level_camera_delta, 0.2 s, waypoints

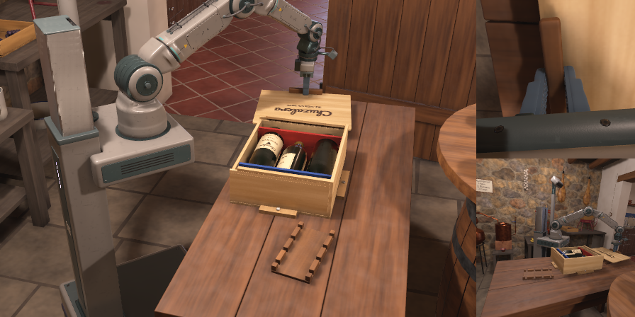R 242 853 1952, -1 100 1, -15 1 -99, 17. Base. Camera 913, 0 50 86, 100 0 0

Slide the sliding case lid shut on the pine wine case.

R500481500498499500483
